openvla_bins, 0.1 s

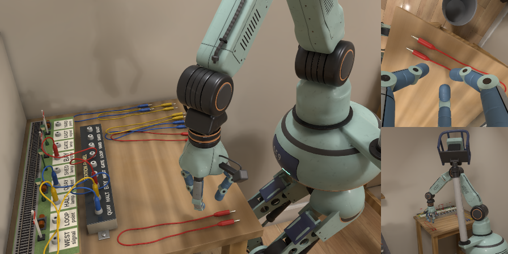R 26 147 742, 0 83 55, -97 14 -21, 29, tips 0 -34 147, 15 8 146, -15 9 146. Base. Camera 612, 0 -83 -55

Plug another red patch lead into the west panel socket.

138 131 129 128 128 126 53 128 128 128 128 128 128 128 128 128 128 128 128
